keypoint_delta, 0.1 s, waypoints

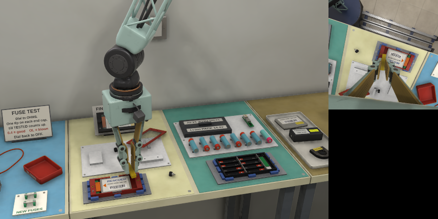R -106 709 969, 0 100 1, -93 0 -38, 13. Base. Camera 768, 0 48 88, 100 1 0

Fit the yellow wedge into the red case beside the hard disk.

R505504482500499492506500503 B500500500
